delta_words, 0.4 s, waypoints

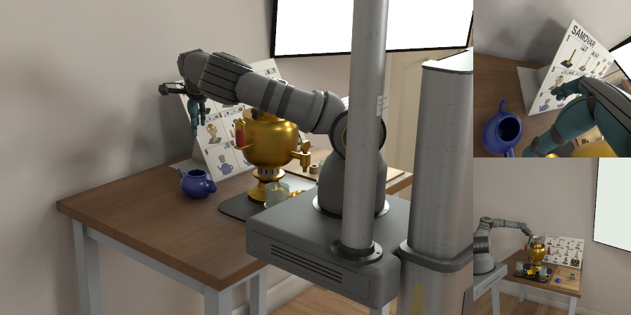R -104 541 1685, 1 100 0, 9 0 100, 81, tips 12 -11 103, 20 88 105, 5 89 105. Base. Camera 730, 0 35 94, 100 1 0

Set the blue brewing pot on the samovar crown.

R left 7 down 105 away 1 cw 8t500500500i500500500m500500500 B500500500
